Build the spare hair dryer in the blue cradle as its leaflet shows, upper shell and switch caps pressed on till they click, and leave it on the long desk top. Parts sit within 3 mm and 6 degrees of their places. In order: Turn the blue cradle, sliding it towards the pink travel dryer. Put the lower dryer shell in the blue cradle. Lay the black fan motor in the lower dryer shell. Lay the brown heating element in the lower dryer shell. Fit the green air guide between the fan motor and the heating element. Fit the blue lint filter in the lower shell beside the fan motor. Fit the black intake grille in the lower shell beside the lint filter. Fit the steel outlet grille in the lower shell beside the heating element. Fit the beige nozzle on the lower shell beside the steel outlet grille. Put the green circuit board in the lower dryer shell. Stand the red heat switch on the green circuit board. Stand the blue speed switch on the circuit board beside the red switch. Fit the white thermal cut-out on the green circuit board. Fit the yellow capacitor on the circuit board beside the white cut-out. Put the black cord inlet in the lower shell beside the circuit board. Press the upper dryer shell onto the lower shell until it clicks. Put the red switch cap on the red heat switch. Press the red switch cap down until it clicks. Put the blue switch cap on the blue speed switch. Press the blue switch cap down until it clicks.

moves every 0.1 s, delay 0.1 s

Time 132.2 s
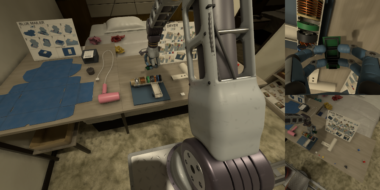C552 R518612404500600500459500591023t518480631i518519631m482520631r482479630e532493328

R503495481500532500500
R504495481500532500500
R504496480500532500500
R504496479500531500500
R504496477500531500500
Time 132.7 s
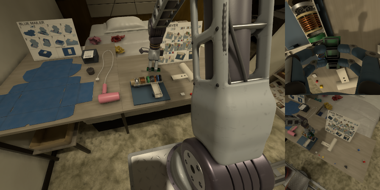C552 R520610394499600500517500599023t518480631i518519631m482520631r482479630e533487321

R504496477500532500500t501514492i500477486m500477486
R504495476500532500500
R505495476499532500500
R505495474499532500500
R505496474500532499500
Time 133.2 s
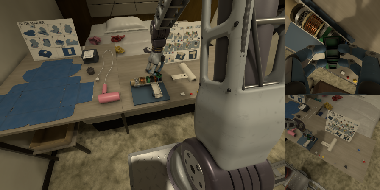C552 R522607380499600500572500570023t519480631i518519631m482520631r482479630e535479311

R505496473500532499500
R505500474500531500500
R505517478500525500500
R503535484500518500500
R502538491499510500500
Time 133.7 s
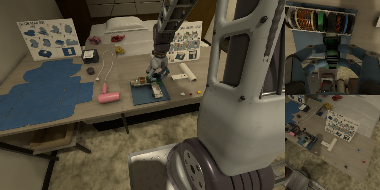C552 R525609369500600501596500528023t519480631i518519631m482520631r482479630e536476305

R501529496
R500516499
hold
R500500500t499513493i500478486r500524485
hold
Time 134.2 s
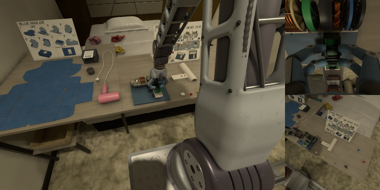C552 R525621366500600500598500519023t519480631i518519631m482520631r482479630e535480313

hold
R499502502501501499500
R497503504502501499500
R497504503t501513493
R499503502
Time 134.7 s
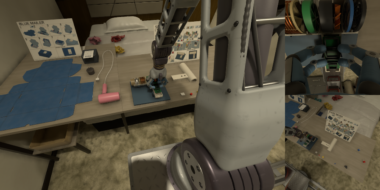C552 R524622367501600502598499518023t518480631i518519631m482520631r482479630e534481314

R500503501m500478487
R500503500
R500504500
R500505500
R500505500
